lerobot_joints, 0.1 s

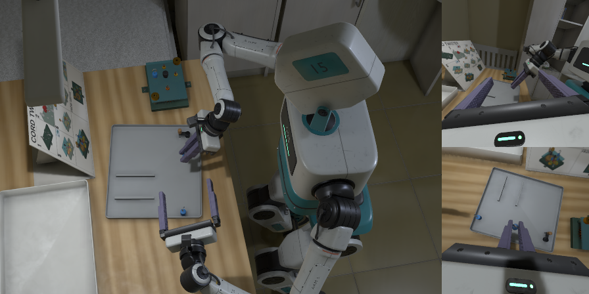R joints 81 32 -79 129 -121 99 88, 428 -82 115, 47 4 -88, 7 -100 -1, 16. L joints 30 45 -14 105 -53 72 -37, 437 108 259, 2 -99 -10, -94 -6 33, 128. Torso joints 309. Base. Camera 491 847 1814, -9 -49 -87, -99 10 5
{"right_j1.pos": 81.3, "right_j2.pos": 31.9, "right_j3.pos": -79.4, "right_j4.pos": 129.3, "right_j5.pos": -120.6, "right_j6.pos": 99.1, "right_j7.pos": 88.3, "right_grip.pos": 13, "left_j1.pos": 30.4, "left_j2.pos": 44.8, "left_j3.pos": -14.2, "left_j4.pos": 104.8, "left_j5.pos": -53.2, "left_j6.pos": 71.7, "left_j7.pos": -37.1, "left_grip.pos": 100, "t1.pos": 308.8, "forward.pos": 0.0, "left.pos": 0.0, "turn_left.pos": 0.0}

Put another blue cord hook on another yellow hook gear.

{"right_j1.pos": 81.1, "right_j2.pos": 40.3, "right_j3.pos": -77.5, "right_j4.pos": 131.5, "right_j5.pos": -119.1, "right_j6.pos": 99.2, "right_j7.pos": 86.6, "right_grip.pos": 0, "left_j1.pos": 30.4, "left_j2.pos": 44.8, "left_j3.pos": -14.2, "left_j4.pos": 104.9, "left_j5.pos": -53.3, "left_j6.pos": 71.7, "left_j7.pos": -37.0, "left_grip.pos": 100, "t1.pos": 308.7, "forward.pos": -0.1, "left.pos": 0.0, "turn_left.pos": 0.0}
